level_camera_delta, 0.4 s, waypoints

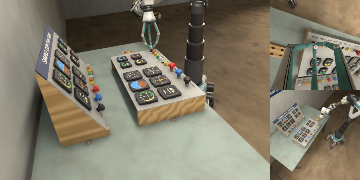R 64 475 1259, 4 96 -28, 5 -28 -96, 11, tips 0 -13 199, 11 4 199, -11 4 198. Base. Camera 1392, -4 53 85, 100 8 0

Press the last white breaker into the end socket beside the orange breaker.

R499534501500500500501t500517494i475486488m525486488 B500500500
